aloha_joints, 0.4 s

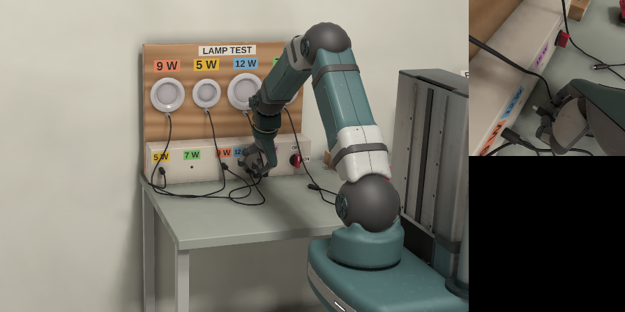R joints 90 35 92 36 104, 91 -621 815, 59 -37 -72, -78 0 -63, 0, tips 18 37 105, 18 59 107, 7 45 63. Torso joints 472. Base. Camera 704 1172 1444, -30 -91 -29, -95 30 2
[1.568, 0.604, 1.603, 0.637, 1.814, 0.00, 0.018, 0.037, 0.105, 0.018, 0.059, 0.107, 0.007, 0.045, 0.063, 0.472, 0.000, 0.000, 0.000]

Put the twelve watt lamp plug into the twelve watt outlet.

[1.568, 0.692, 1.415, 0.854, 1.740, 0.00, 0.021, 0.056, 0.093, 0.023, 0.039, 0.093, 0.007, 0.045, 0.063, 0.472, 0.000, 0.000, 0.000]
